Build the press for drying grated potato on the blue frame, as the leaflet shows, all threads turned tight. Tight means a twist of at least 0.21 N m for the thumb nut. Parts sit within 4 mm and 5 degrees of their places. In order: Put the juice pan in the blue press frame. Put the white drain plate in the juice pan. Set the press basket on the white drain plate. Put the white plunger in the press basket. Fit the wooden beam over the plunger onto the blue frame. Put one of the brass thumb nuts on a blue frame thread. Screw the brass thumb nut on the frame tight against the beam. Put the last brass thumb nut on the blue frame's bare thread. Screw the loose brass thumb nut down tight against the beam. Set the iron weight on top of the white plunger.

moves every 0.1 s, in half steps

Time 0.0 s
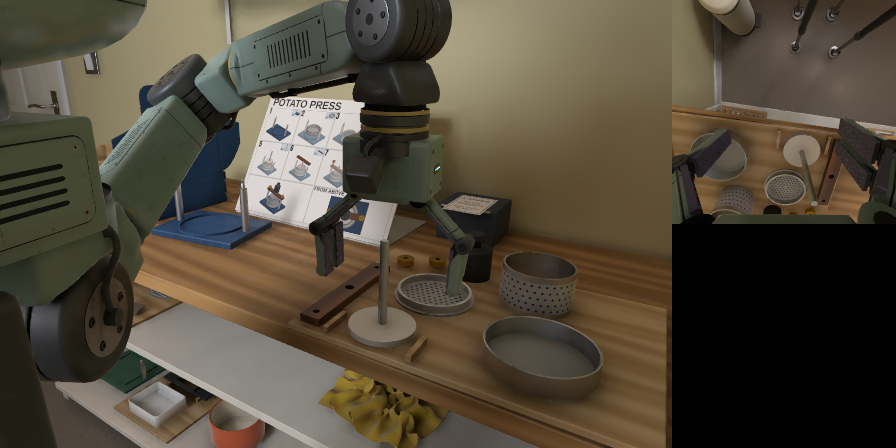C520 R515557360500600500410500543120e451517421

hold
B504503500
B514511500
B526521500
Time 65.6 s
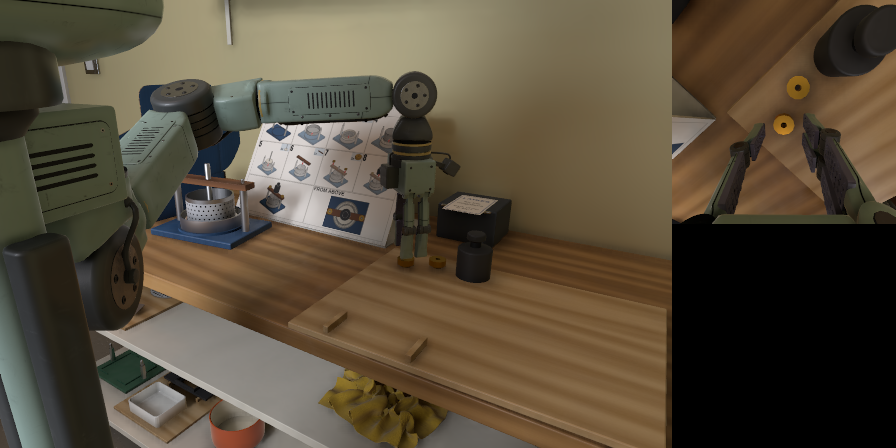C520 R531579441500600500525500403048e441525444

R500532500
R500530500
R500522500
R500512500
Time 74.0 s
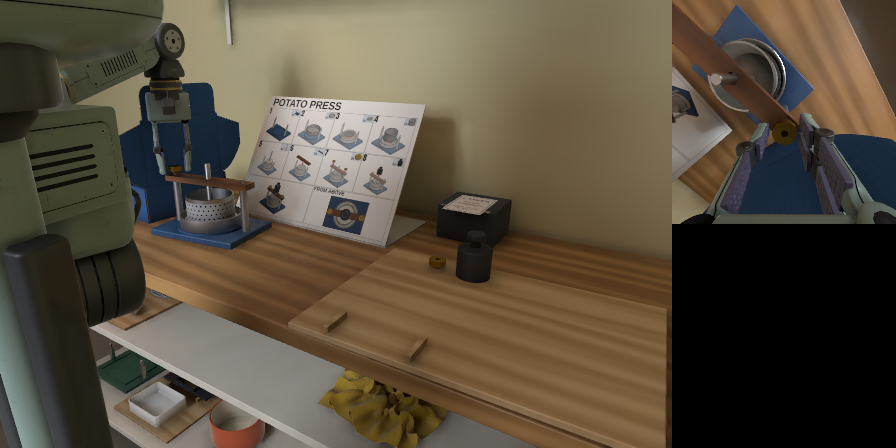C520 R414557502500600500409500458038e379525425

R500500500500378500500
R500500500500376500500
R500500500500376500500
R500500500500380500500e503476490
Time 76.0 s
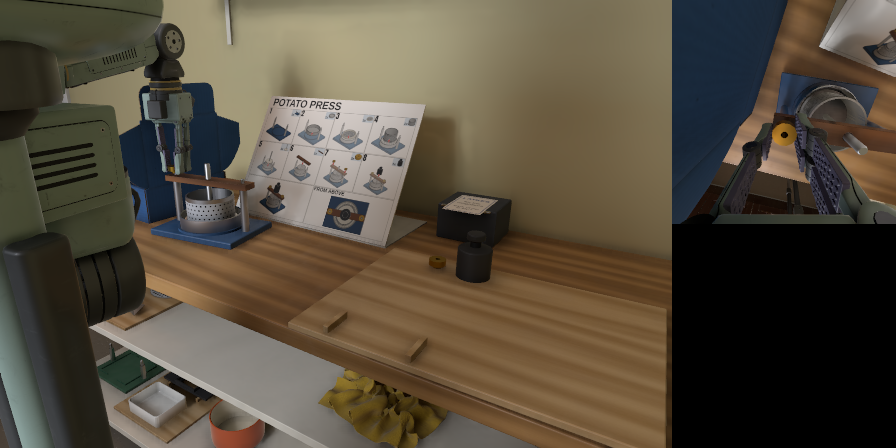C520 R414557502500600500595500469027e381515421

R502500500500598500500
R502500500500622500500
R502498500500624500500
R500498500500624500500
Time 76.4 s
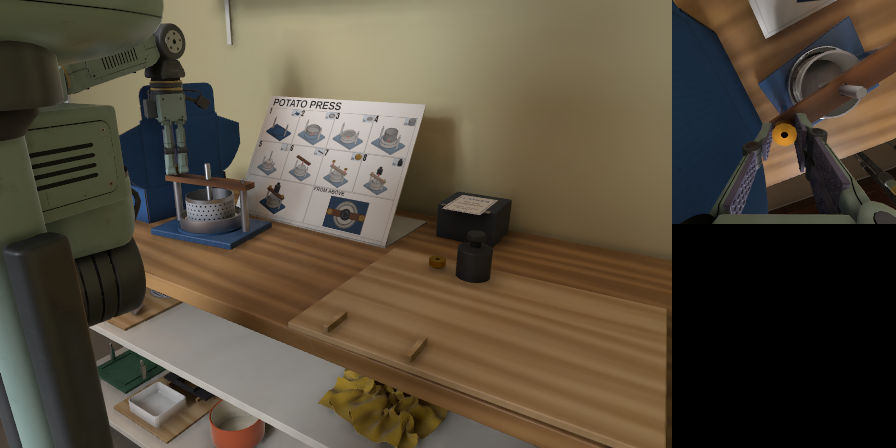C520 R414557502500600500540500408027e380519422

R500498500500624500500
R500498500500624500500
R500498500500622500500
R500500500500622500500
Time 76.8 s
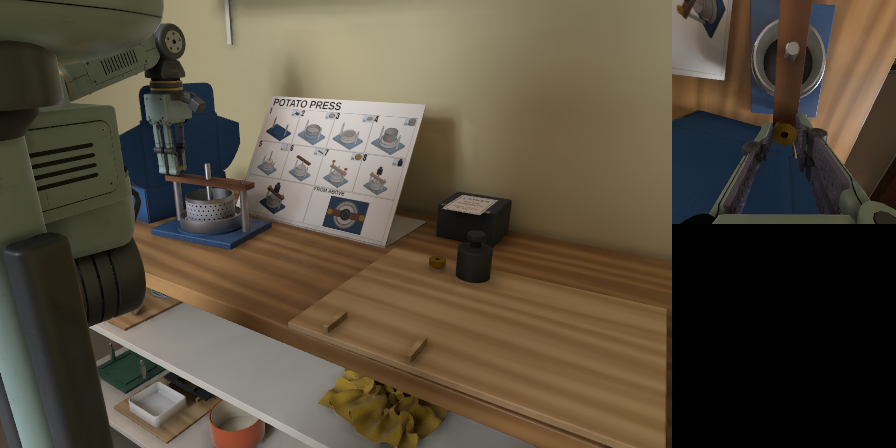C520 R414557502500600500455500411027e379523424

R500500500500622500500
R500498500500624500500
R500498500500622500500
R500498500500622500500
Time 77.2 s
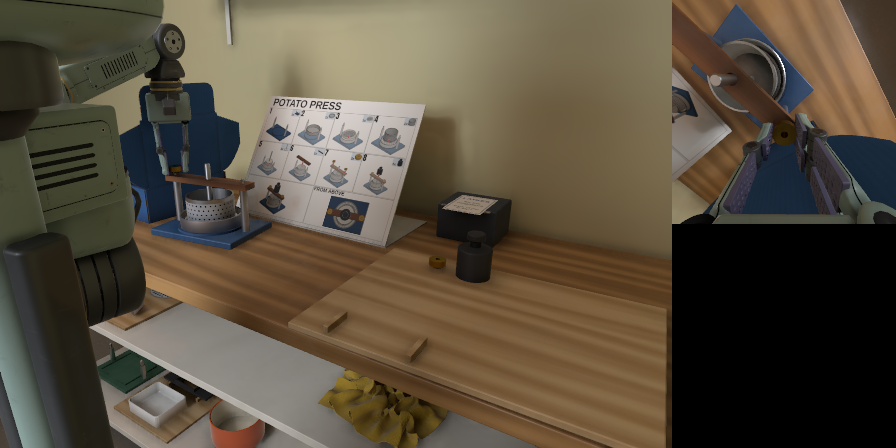C520 R414557502500600500402500478027e378526425

R500498502500616500511
R500498502500574500500
R500500500498528500500
hold
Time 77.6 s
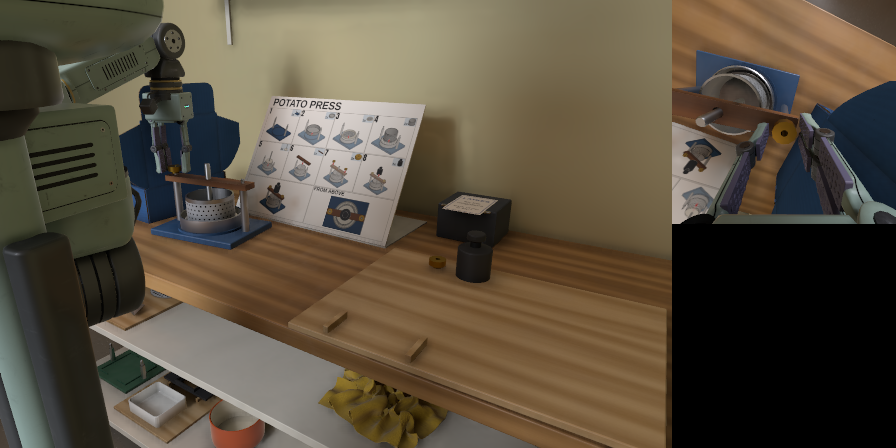C520 R414557502500600500402500522038e379528426

R500502500500500500500
hold
hold
hold
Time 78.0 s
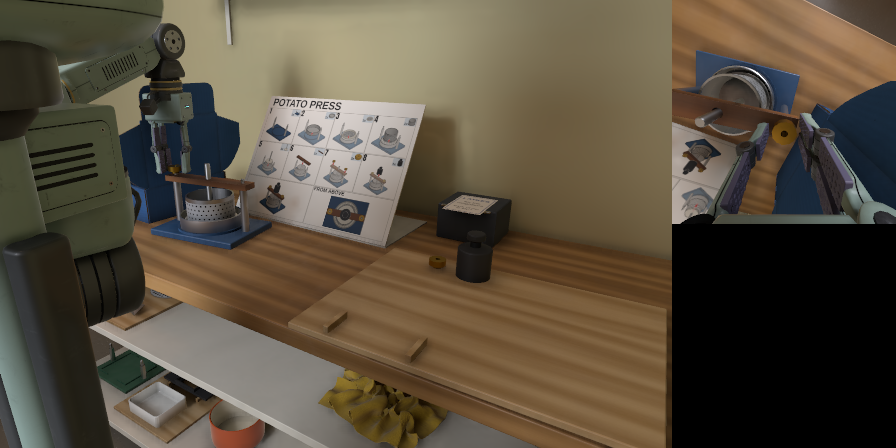C520 R414557502500600500402500522038e379528426

R500500500500452500500e501474490
R500500500500402500500
R498498500500380500500
R500500500500380500500
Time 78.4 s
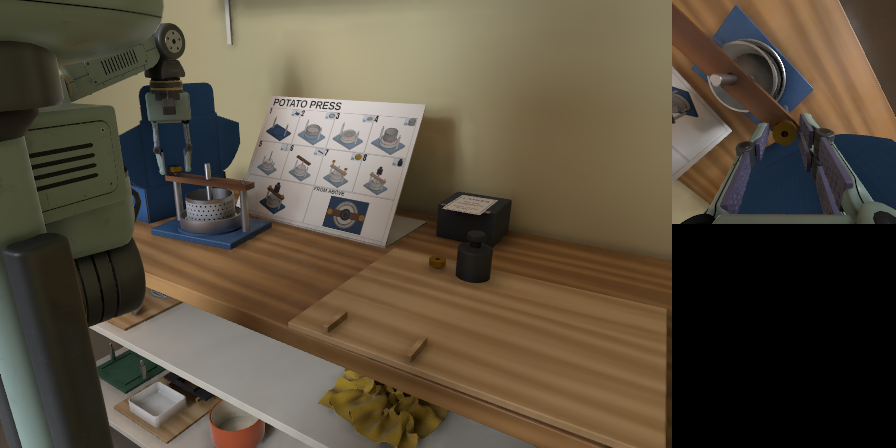C520 R414557502500600500409500458038e379524424

R500500500500378500500
R500498500500376500500
R498500500500376500500
R500500500500374500500
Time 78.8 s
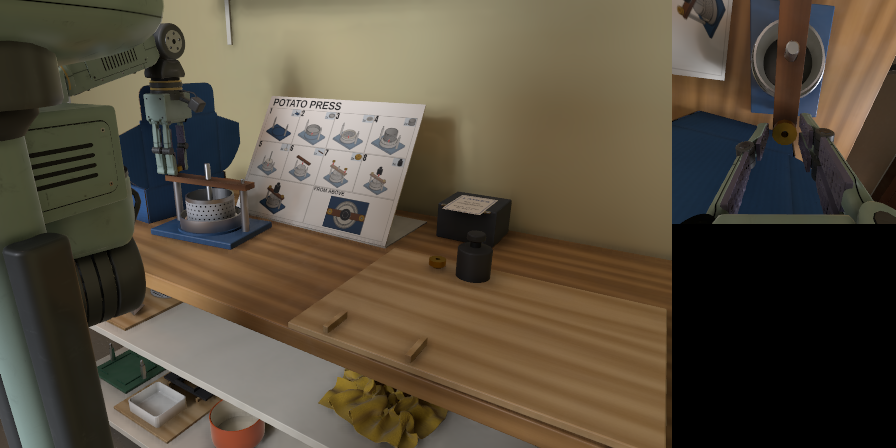C520 R414557502500600500475500403038e380520423

R500500500500376500500
R500498500500376500500
R500500500500378500500
R500500500500376500500
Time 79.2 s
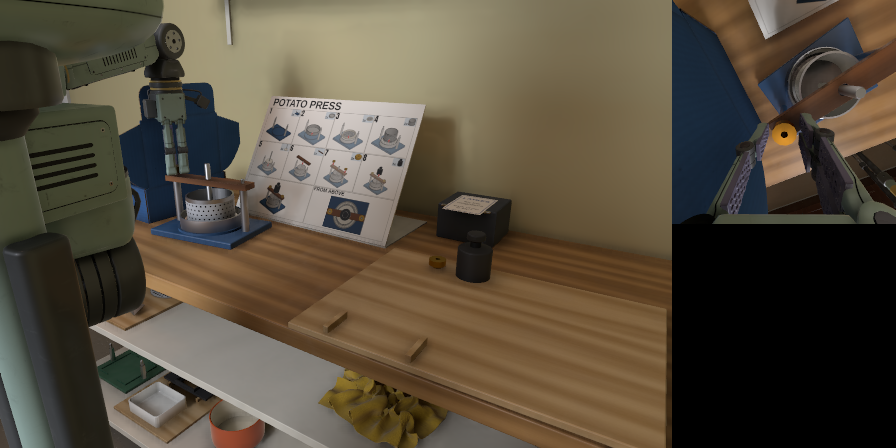C520 R414557502500600499560499420038e380517421

R500500500500376502500
R500500500500386502479e502492496
R500500500500426500500
R500500500500470500500
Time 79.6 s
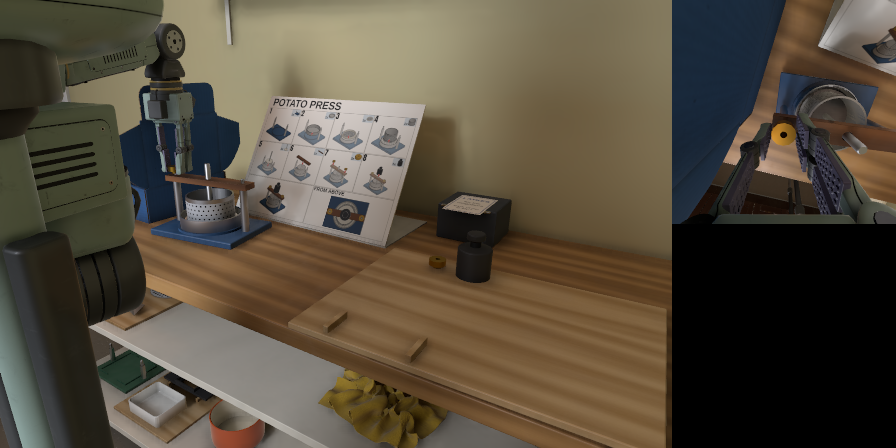C520 R414557502500600500596500472028e381514421

R500500500
hold
hold
hold
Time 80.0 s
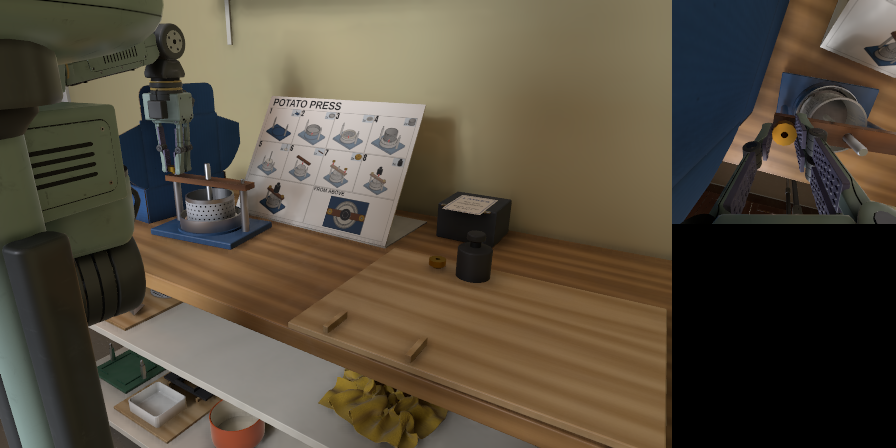C520 R414557502500600500596500473027e381514421

hold
R502500500500548500500
R502500500500598498500
R502500498500620498500
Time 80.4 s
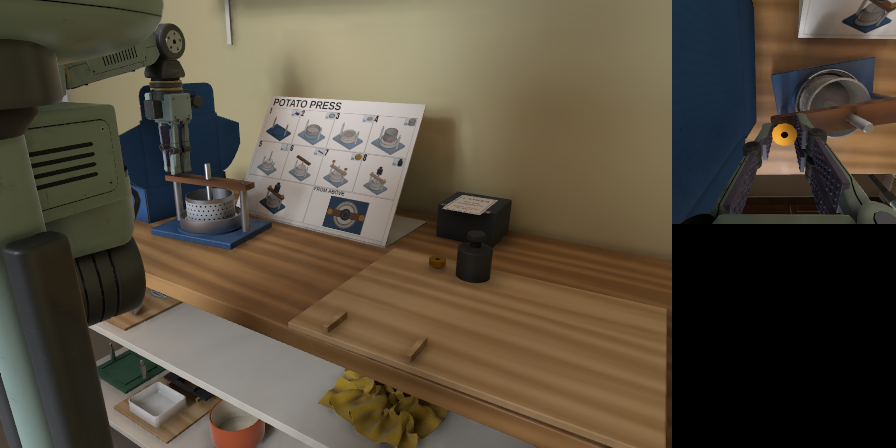C520 R414557502500600500575500434027e380516421

R502500498500624500500
R500500498500622500500
R500500500500622498500
R500500500500622498500
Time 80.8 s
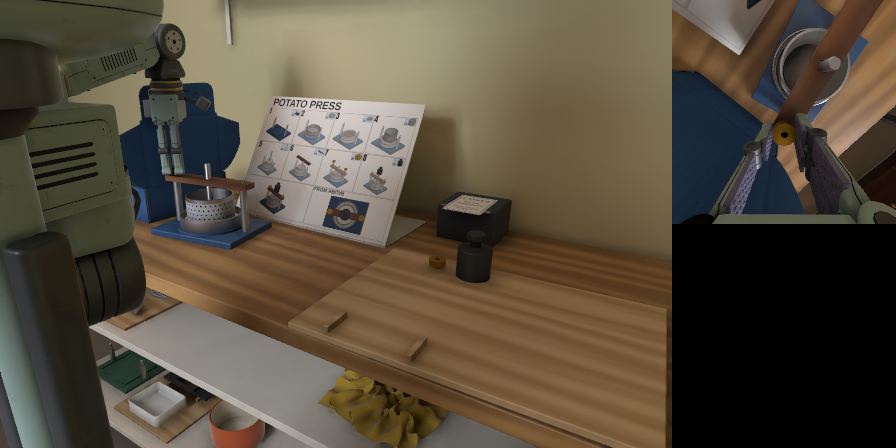C520 R414557502500600500498500400027e379521423

R500500500500622500500
R500500500500624500500
R500500500500624500500
R500500500500622500500
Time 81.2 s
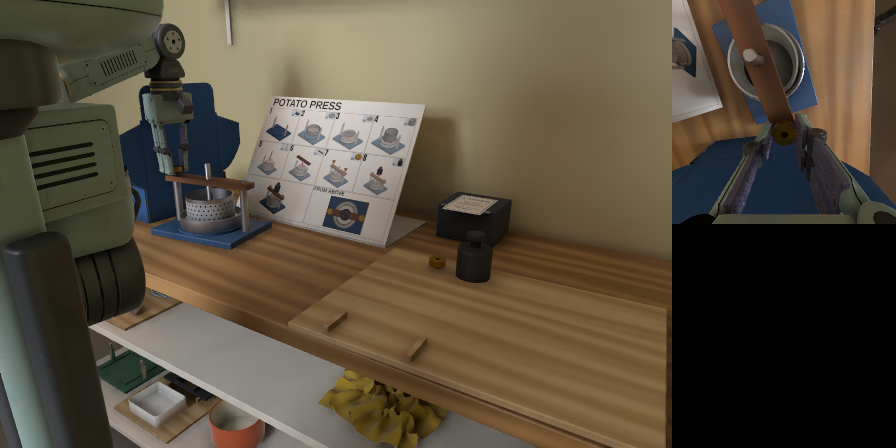C520 R414557502500600500422500438027e378524424

R500500500500624500500
R498500502500624500500
R500500502500618500511
R500500502500574500500
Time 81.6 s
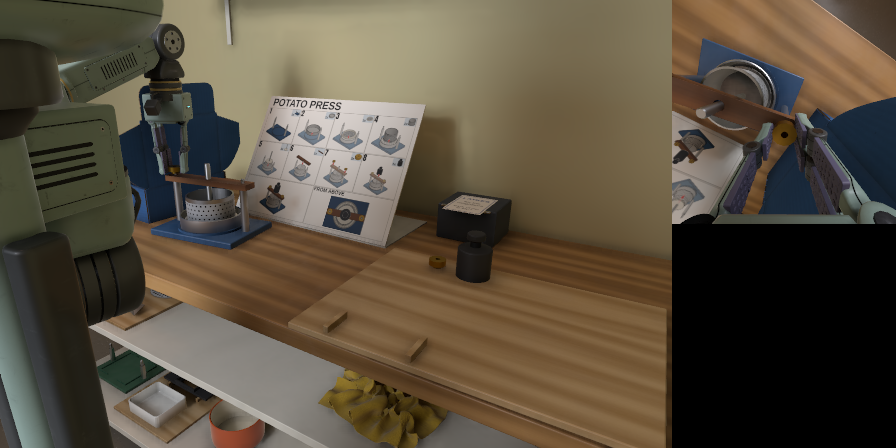C520 R414557502500600500400500509027e378527425

R500500502500530500500
hold
hold
hold
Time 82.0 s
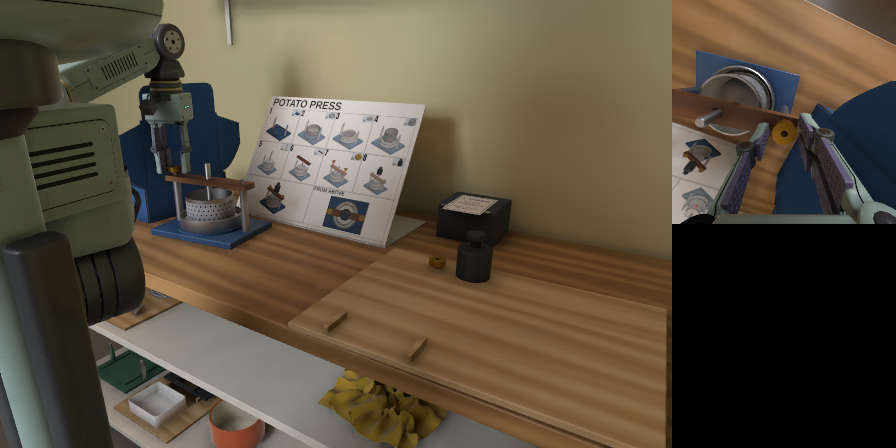C520 R414557502500600500402500522038e378528426

R500500500500450500500
R500500500500402500500
R500500500500378500500
R500498500500376500500
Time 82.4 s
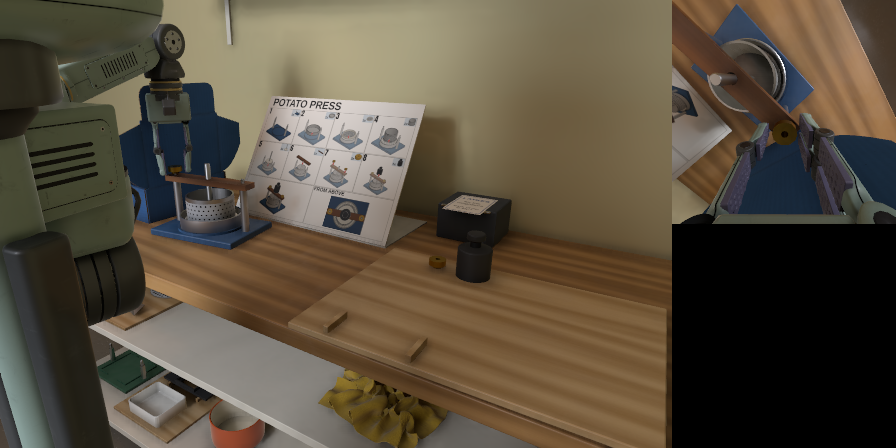C520 R414557502500600500410500457038e378526425

R500498500500378500500
R498500500500376500500
R498500500500376500500
R500500500500376500500
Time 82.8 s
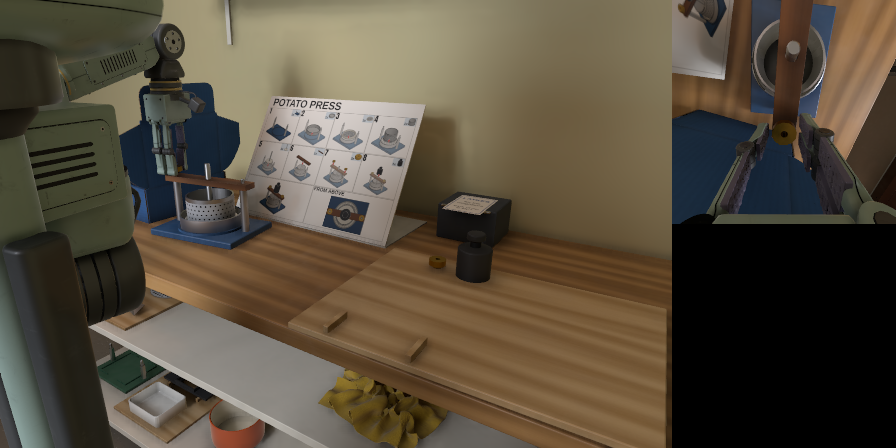C520 R414557502500600500476500403038e379523424

R500500500500376500500
R500500500500376500500e505476490
R500500500500374500500
R500498500500376500500
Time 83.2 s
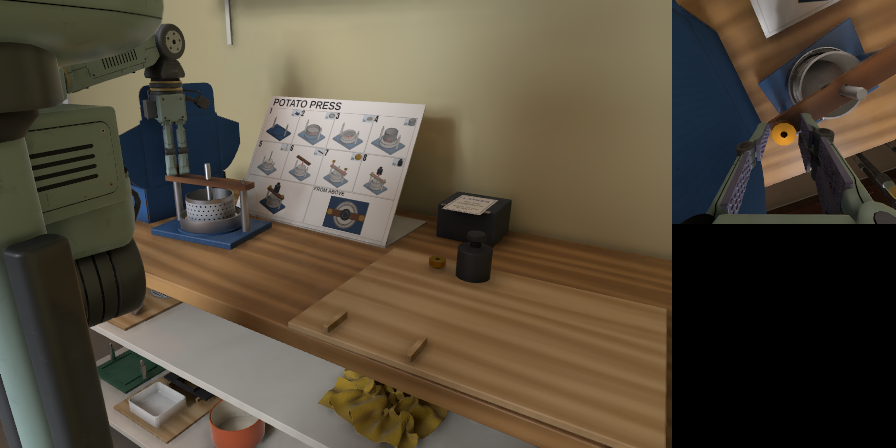C520 R414557502500600500560500420038e380519422

R500500500500376500500
R500500500500384500479
R500500500500426500500
R500500500500470500500
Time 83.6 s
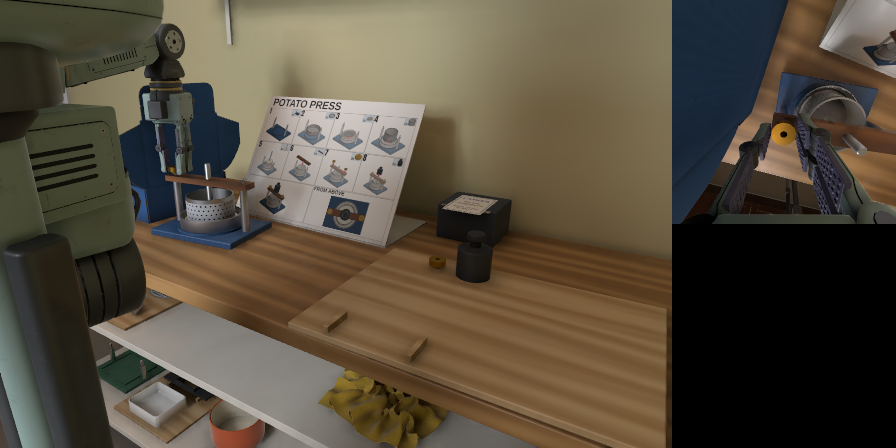C520 R414557502500600500597500474029e381515421

R500500500
hold
hold
hold
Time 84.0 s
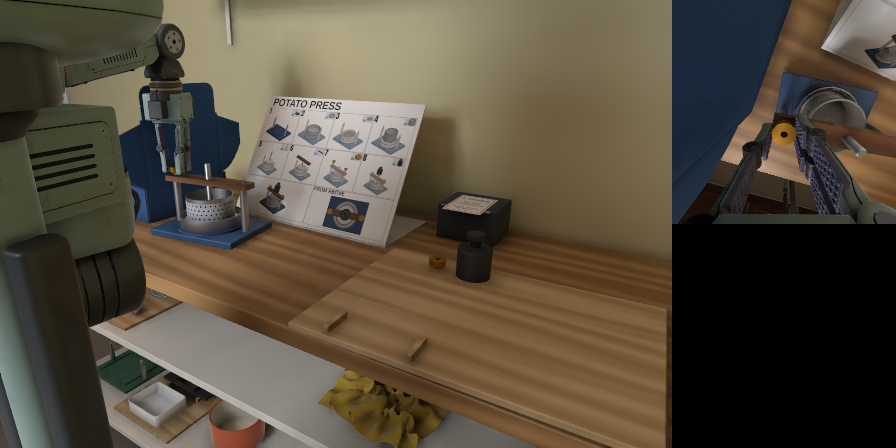C520 R414557502500600500597500475027e381515421

hold
hold
hold
R500500500500550500500
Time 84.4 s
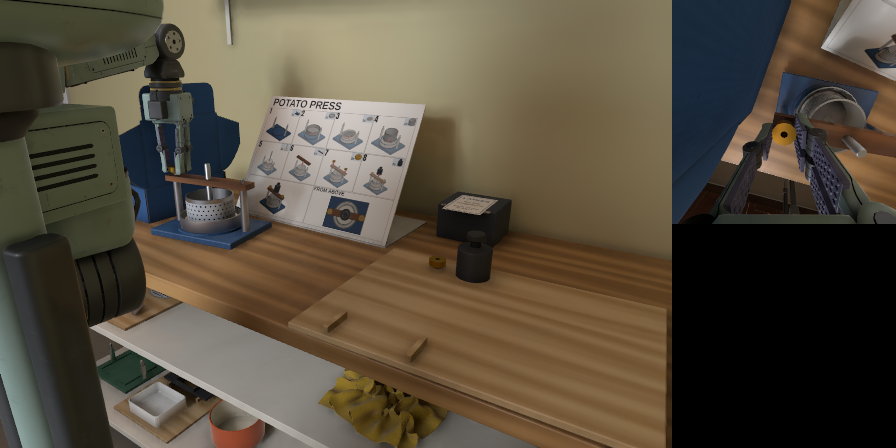C520 R414557502500600500596500472027e381515421

R500500500500600500500
R500500500500622500500
R500500500500622500500
R500500500500624500500
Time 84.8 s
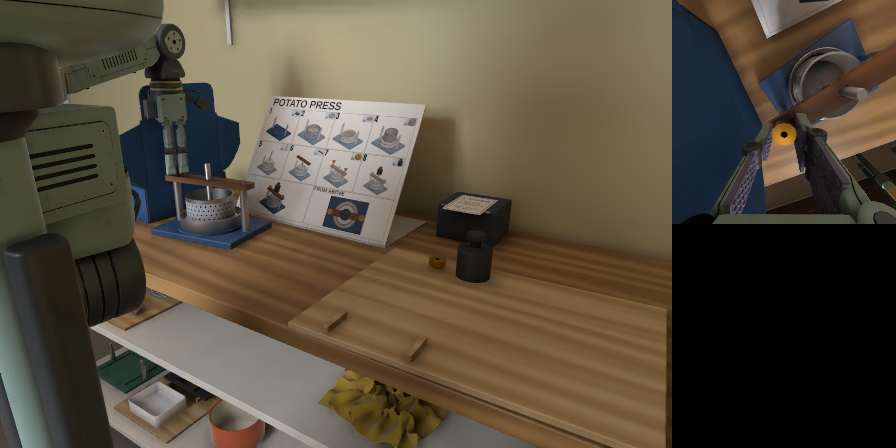C520 R414557502500600500541500409027e380519422

R500500500500624500500
R500500500500622500500
R500500500500624500500
R500500500500622500500
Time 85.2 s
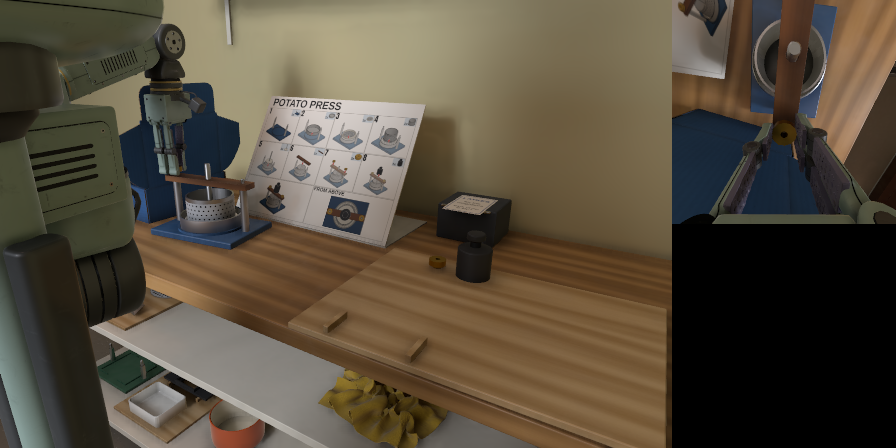C520 R414557502500600500456500410027e379523424

R500500500500626500500
R500500502500624500500
R500500502500626500500
R500500502500622500500
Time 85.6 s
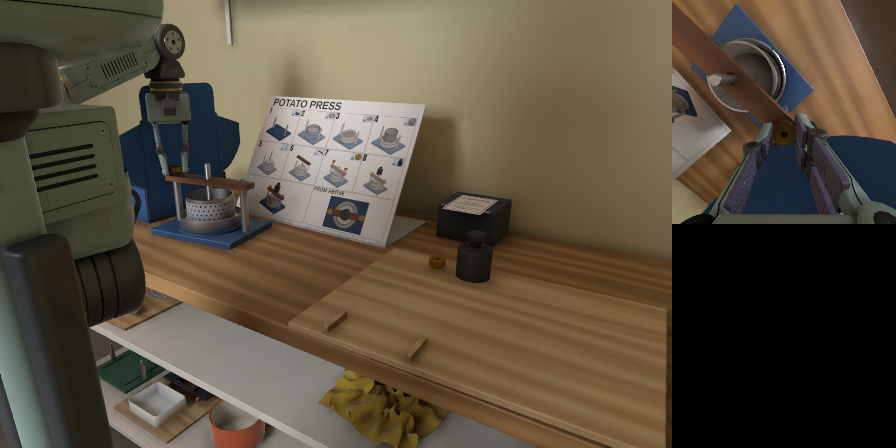C520 R414557502500600500403500478027e378526425

R500500502500618500511
R500500502500574500500
R500500502500528500500
hold
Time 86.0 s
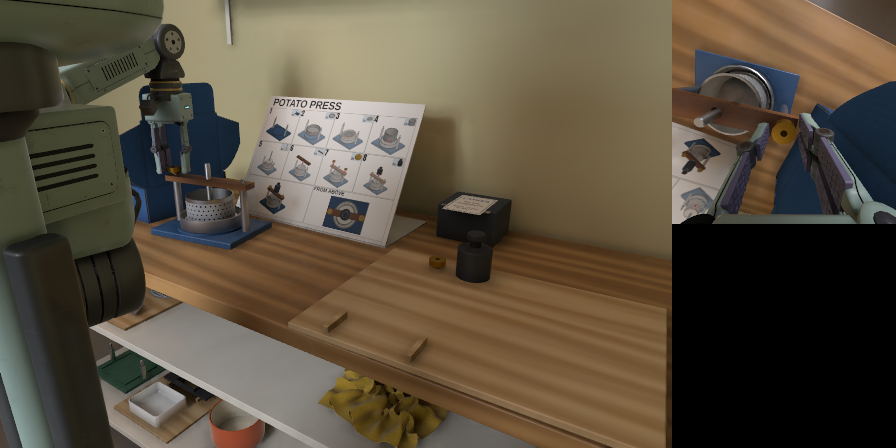C520 R414557502500600500402500521038e378528426

hold
R500500500500500500500
hold
hold
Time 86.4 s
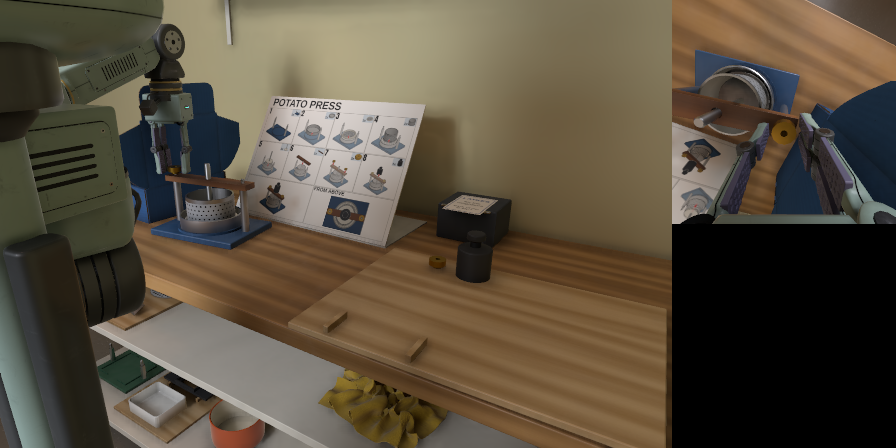C520 R414557502500600500402500522038e378528426

R500500500500452500500
R500500500500402500500
R500500500500378500500
R500500500500376500500
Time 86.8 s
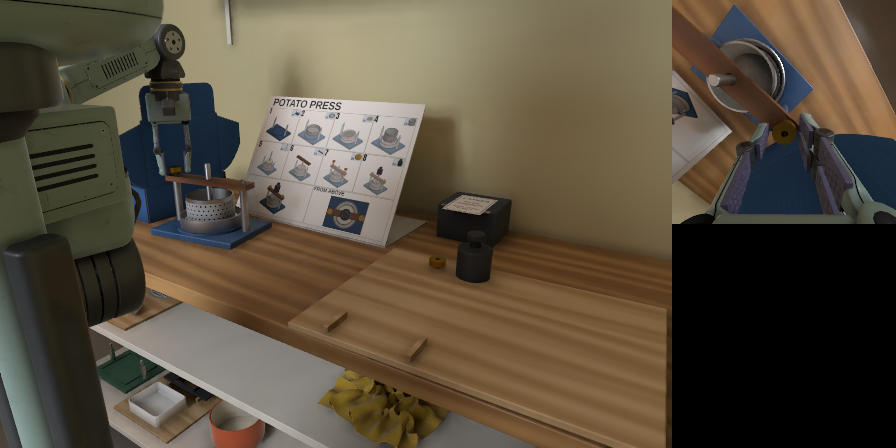C520 R414557502500600500409500458038e379526425

R500500500500374500500
R500500500500376500500
R500498500500376500500e501478490
R500500500500378500500
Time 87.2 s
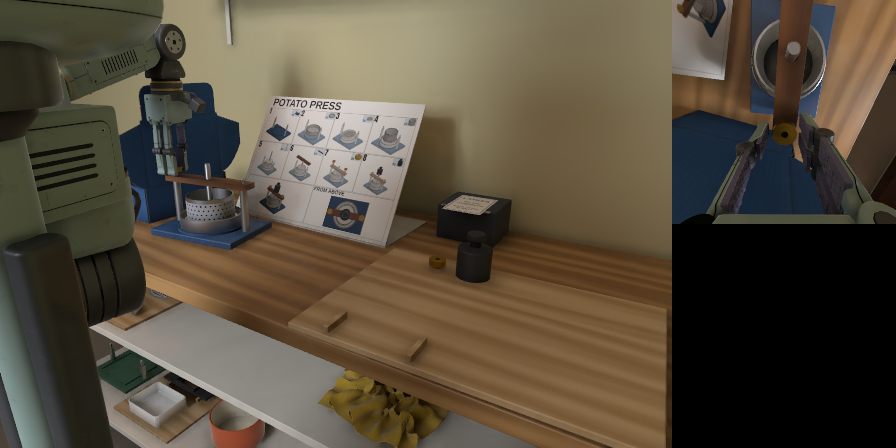C520 R414557502500600500476500403038e379523424

R500500500500378500500
R500500500500376500500
R500500500502376500500
R500500500502376500500
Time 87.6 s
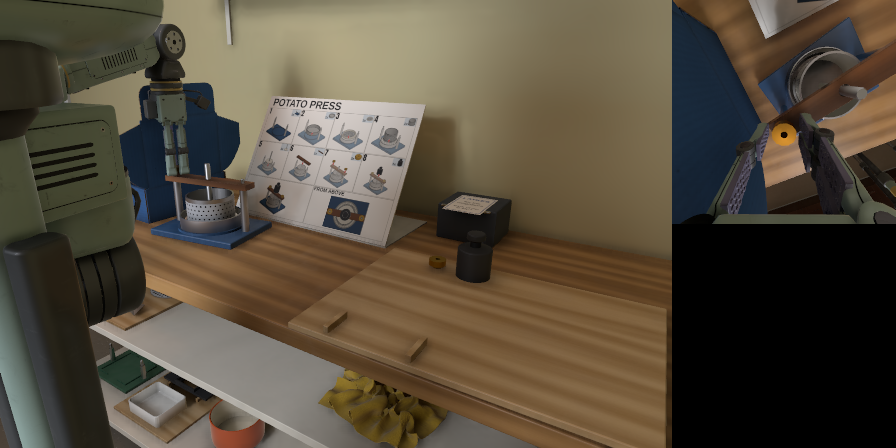C520 R414557502500600500559500420038e380519422

R500500500500376500500
R500500500500384500479
R500500500500428500500
R500498500500472500500
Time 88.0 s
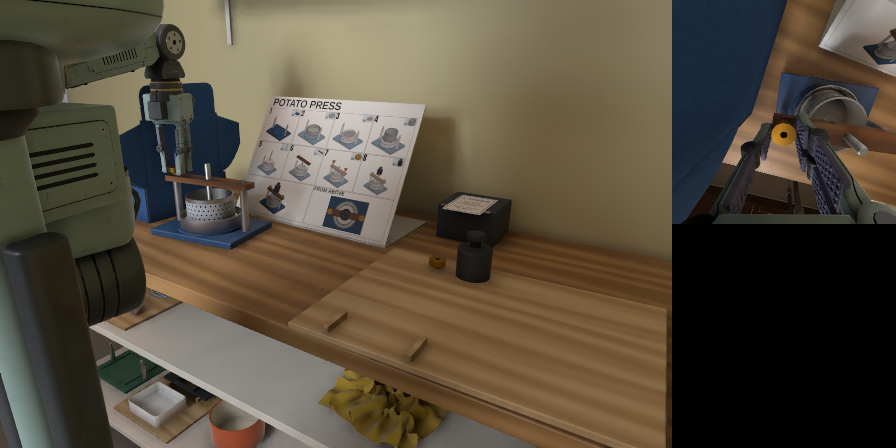C520 R414557502500600500596500473028e380515421

hold
hold
hold
hold
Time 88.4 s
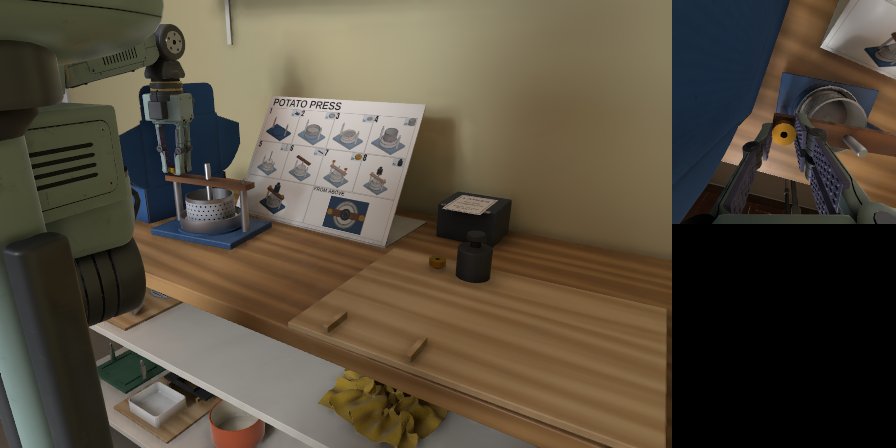C520 R414557502500600500596500474027e381515421

hold
R500500500500550500500
R500500500500598500500
R500500500500622500500
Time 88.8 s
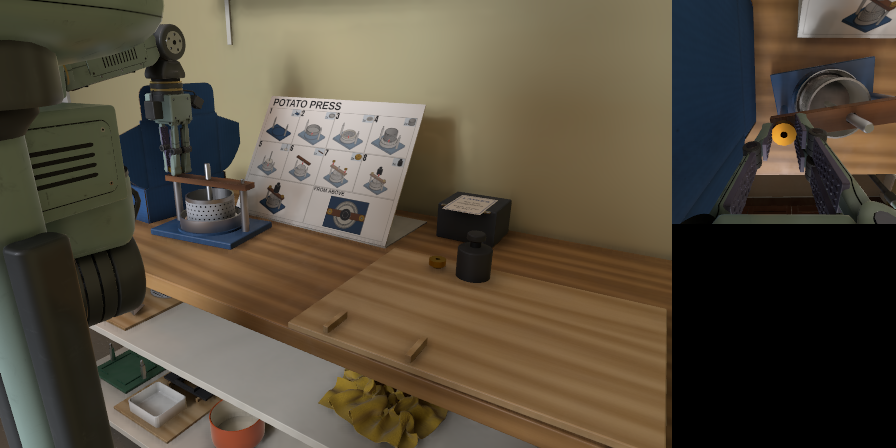C520 R414557502500600500576500435027e380517421

R500500500500622500500
R500500500500624500500
R500500500500622500500
R500500500500624500500
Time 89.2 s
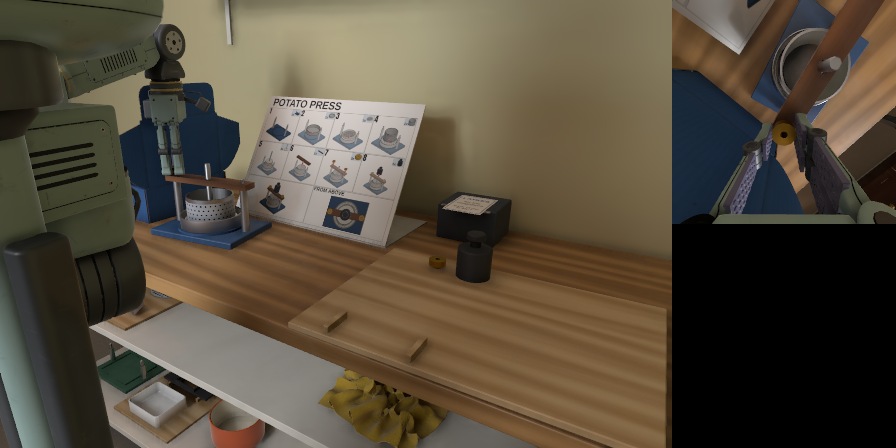C520 R414557502500600500498500400027e379521423

R500500500500622500500
R500500502500624500500
R500500502500624500500
R500500502500626500500
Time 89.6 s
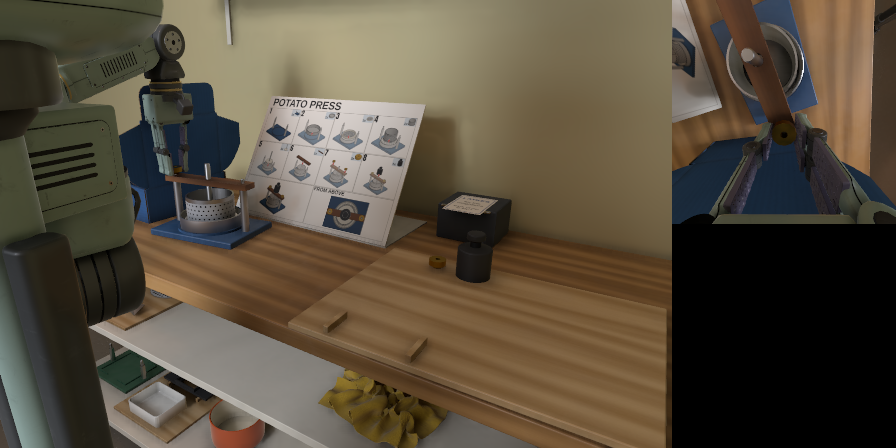C520 R414557502500600500422500438027e378525424

R500500502500624500500
R500500502500624500500
R500500502500616500511
R500500502500574500500
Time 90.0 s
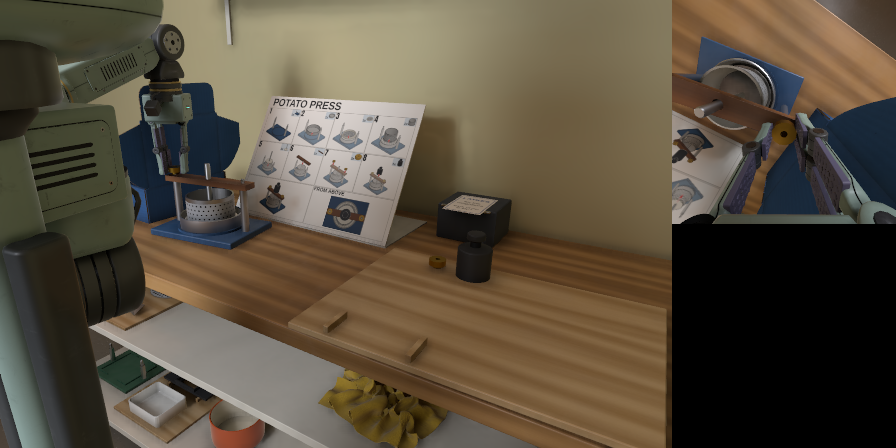C520 R414557502500600500401500516031e378528425

hold
R500500500500506500500
hold
hold
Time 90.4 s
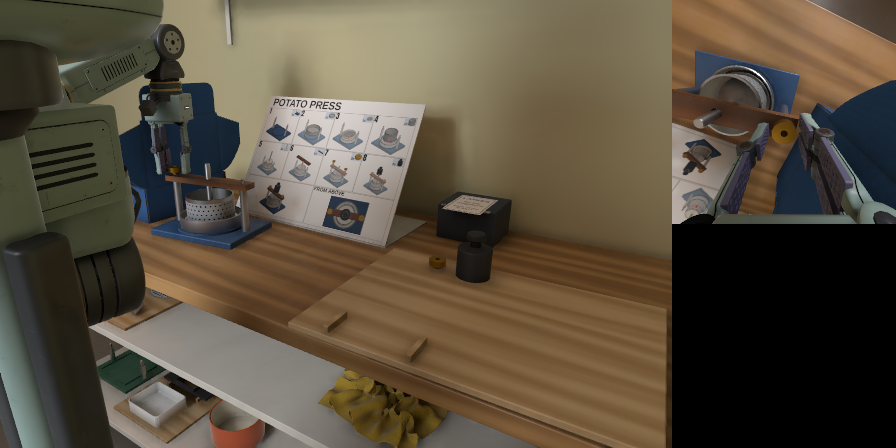C520 R414557502500600500402500522038e378528426

R500500500500450500500
R500500500500402500500
R500500500500380500500
R500500500500380500500
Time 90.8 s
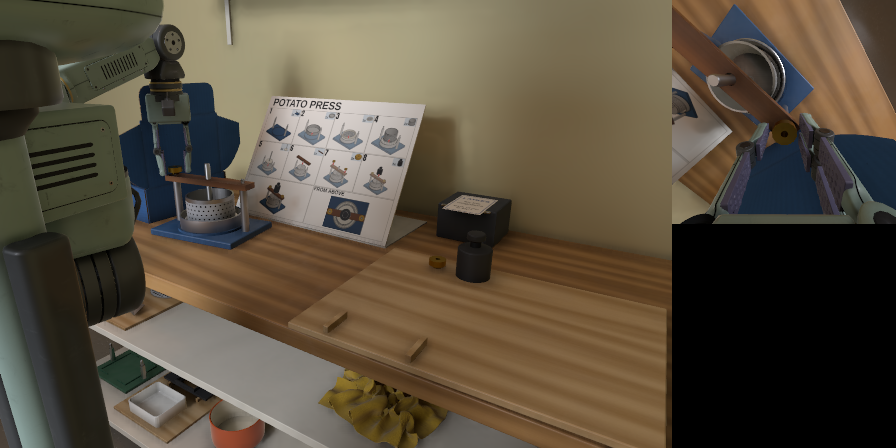C520 R414557502500600500409500458038e378527425

R500498500500378500500
R500500500500376500500
R500500500500378500500e504478492
R500500500500378500500
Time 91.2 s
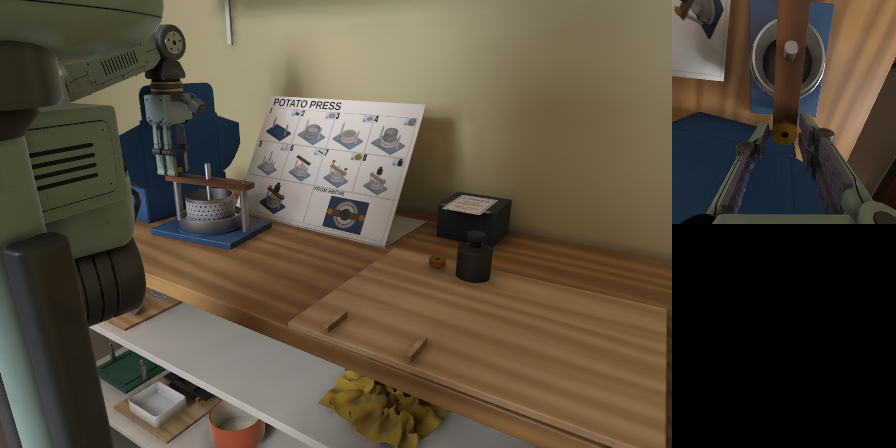C520 R414557502500600500473500404038e379523424

R500498500500376500500
R500500500500376500500
R500500500500380500500
R500500500500378500500
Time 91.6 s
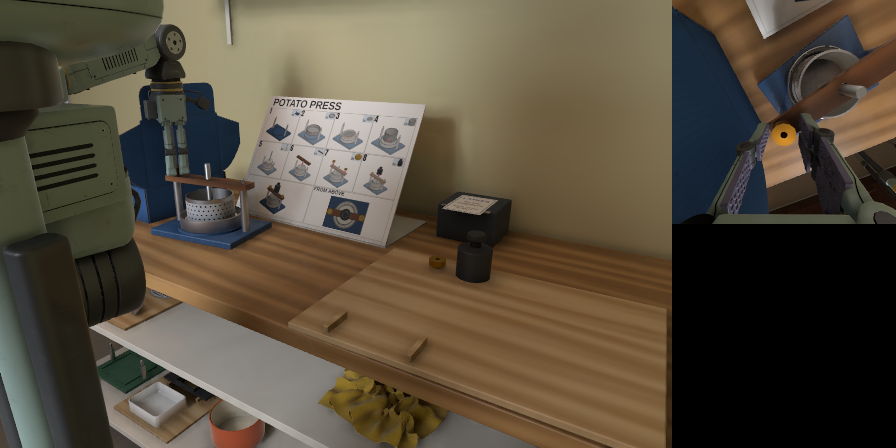C520 R414557502500600499557500418038e380519422

R500500500502380500500
R500500500502386500479
R500500498500428500500
R500500500500470500500
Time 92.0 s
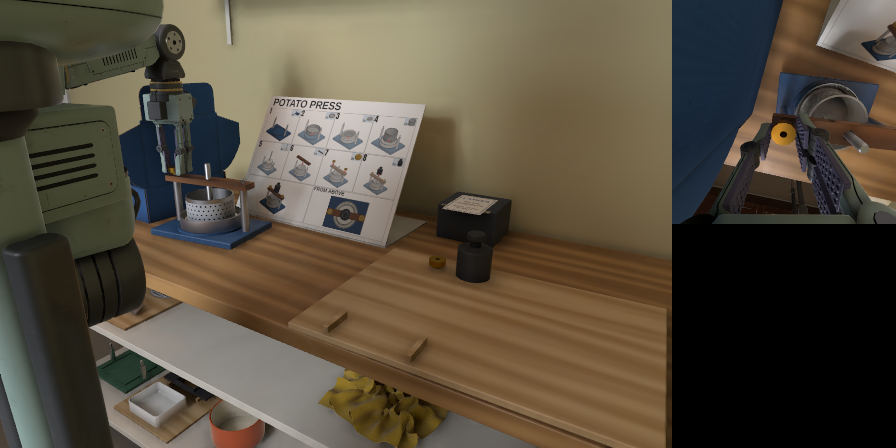C520 R414557502500600500595500470029e380516421

hold
hold
hold
hold
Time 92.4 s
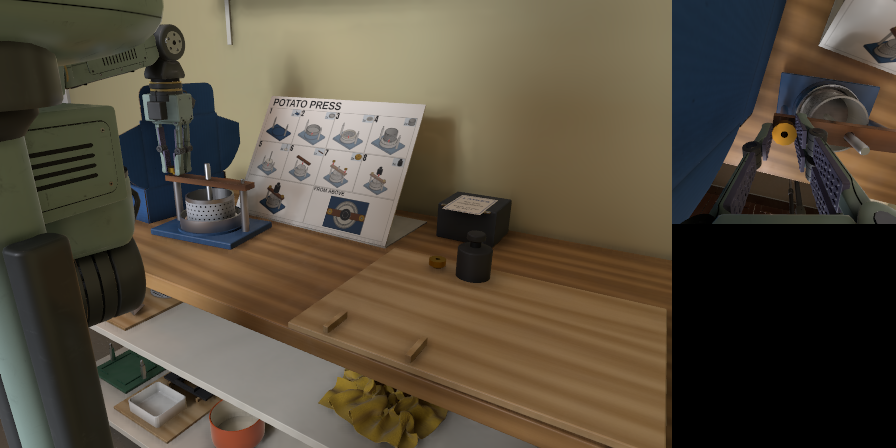C520 R414557502500600500595500470027e380516421

hold
R502500500500550500500
R502500500500598500500
R502500500500622500500
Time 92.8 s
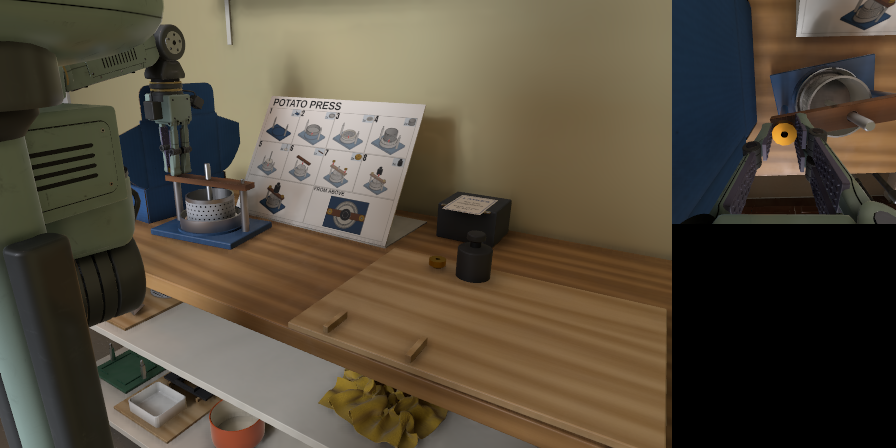C520 R414557502499600500574501433027e380517421

R502500500498622500500
R500500500498624500500
R500500500498622498500
R500500500500624498500
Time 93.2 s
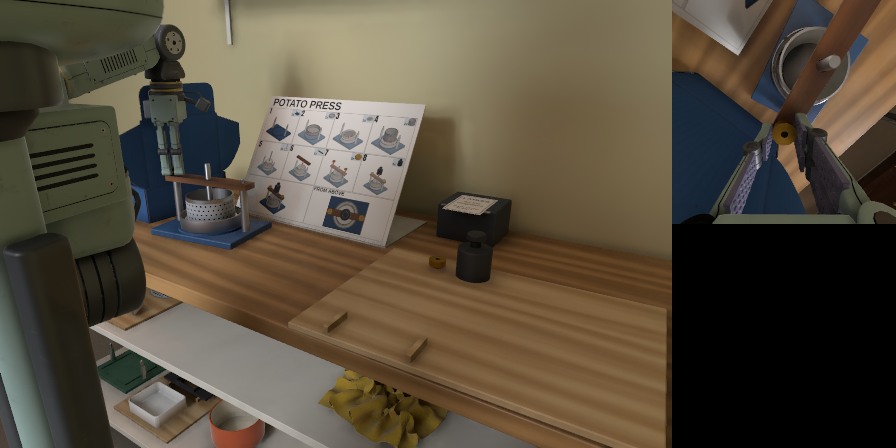C520 R414557502500600500496500400027e379522423

R500500500500622500500
R500500500500622500500
R500500500500622500500
R500500500500622500500
